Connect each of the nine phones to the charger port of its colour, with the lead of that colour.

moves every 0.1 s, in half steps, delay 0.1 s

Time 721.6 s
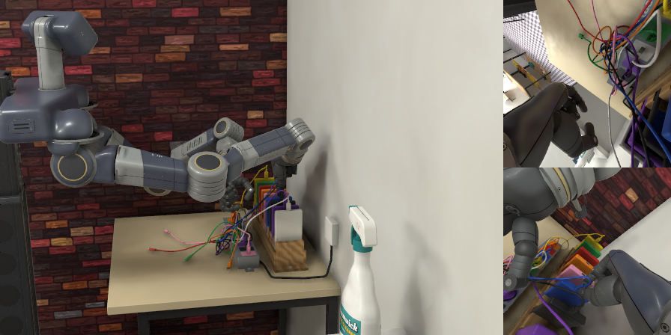C515 R518636708499599516477484596000t514539625i516553626m507545563r490543555l478541551e472603625 L493639683561544434575442532010t517471607i518435608m506457574r490460566l479461560e426639752

hold
hold
R499516497499506502500t505532485i507467483
R499516497499514502500i507466482
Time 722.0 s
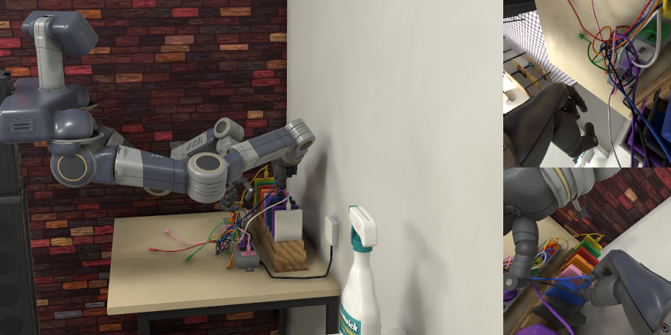C515 R518636708499599516478484596000t514539625i516553626m507545563r490543555l478541551e472603625 L494639683561544434575442532010t517471607i518435608m506457574r490460566l479461560e426639752

R501516498498516504500
R500516500498512504500
R498518499499510497500
R496518498500508491500
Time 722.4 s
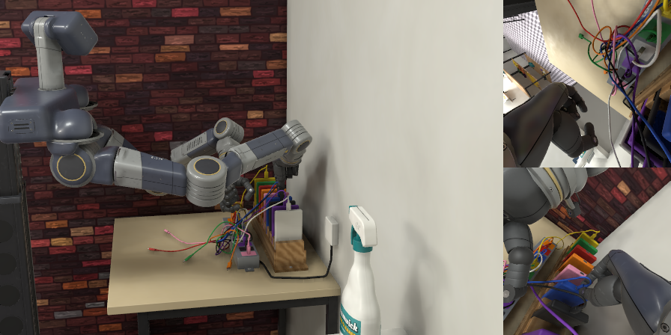C515 R519636708499599517487483598000t514539625i516553626m507545563r490543555l478541551e472604622 L494639683561544434575442532010t517471607i518435608m506457574r490460566l479461560e426639752

R498518499498504499500
R503518499497500507500e502494514
R500514500497498501500
R496514498499498493500
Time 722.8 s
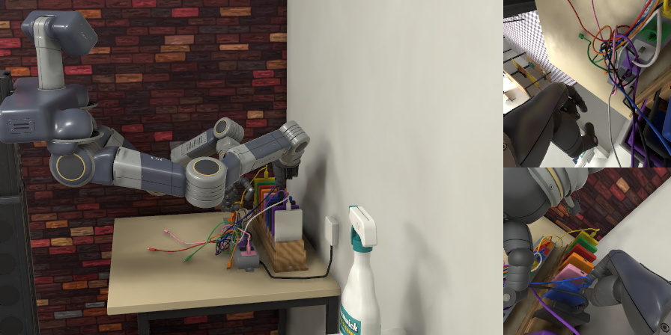C515 R519637708499599516490484598000t514539625i516553626m507545563r490543555l478541551e472604620 L494639683561544434575442532010t517471607i518435608m506457574r490460566l479461560e426638752

R499514497500498496500
R501516498499498502500
hold
hold
